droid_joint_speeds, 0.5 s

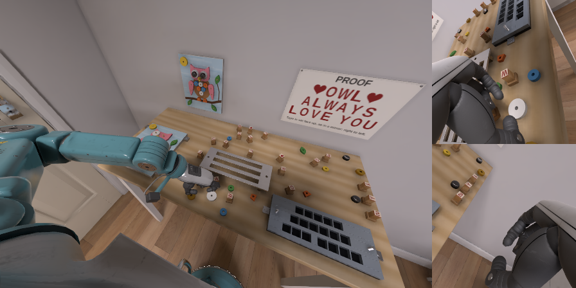R joints 82 122 -80 136 73 -47 34, 330 -473 166, 0 0 -100, 99 -17 0, 9, tips 18 29 106, 18 64 108, 7 43 74. L joints 63 68 -77 141 56 -51 16, 344 159 64, 0 1 -100, -51 86 1, 17, tips 17 -25 107, 17 -69 108, 6 -43 74. Torso joints 265. Base. Head 23 46. Camera 159 31 521, 64 27 -72, 39 -92 0

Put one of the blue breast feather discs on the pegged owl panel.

[0.00, 0.00, 0.01, 0.00, 0.01, 0.00, 0.00, 0.90, 0.000, 0.000, 0.000, 0.000, 0.000, 0.000, 0.000, 0.000, 0.000, -0.02, -0.58, -0.13, -0.07, -0.39, -0.33, 0.37, 0.83, 0.000, 0.000, 0.000, 0.000, 0.000, 0.000, 0.000, 0.000, 0.000, -0.002, 0.000, 0.000, 0.000, 0.00, 0.00]
